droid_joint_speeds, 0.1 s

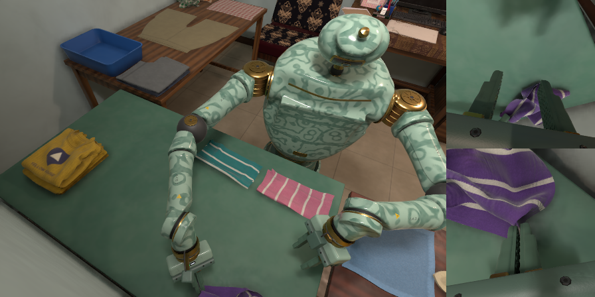R joints 101 30 -92 51 -94 63 -44, 766 -224 797, 38 36 -85, 68 -74 -1, 2. L joints 99 21 -75 87 106 -94 30, 623 19 870, 22 -33 -92, 88 48 4, 44. Torso joints 167. Base. Camera 879 -147 1541, -62 -17 -77, -30 95 3

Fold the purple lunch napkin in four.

[0.15, 0.55, -0.19, 0.96, -0.34, -0.03, 0.82, 0.96, 0.00, 0.00, 0.00, 0.00, 0.00, 0.00, 0.00, 0.60, 0.000, 0.000, 0.000, 0.00]
